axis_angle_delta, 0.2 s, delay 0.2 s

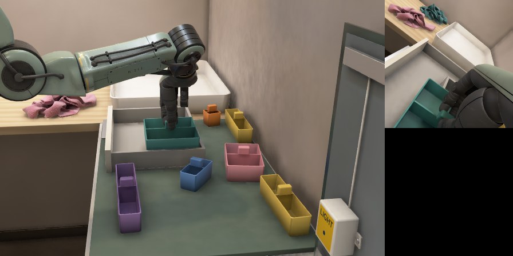R 549 270 114, 0 5 -100, 1 100 5, 8, tips 19 42 149, 30 69 150, 8 70 150, -13 52 67. Base. Camera 436 -825 528, 14 92 -37, 99 -15 1

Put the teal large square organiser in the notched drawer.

position: 0.5 0.4 -2.4; rotation: -1.00 -0.01 0.02 1.7; gripper: 0.0; thumb: 0.2 2.3 -0.9; index: -0.2 -1.3 -0.5; middle: -0.1 -1.1 -0.5; ring: 0.0 0.0 0.0
base: 0.0 0.0 0.0
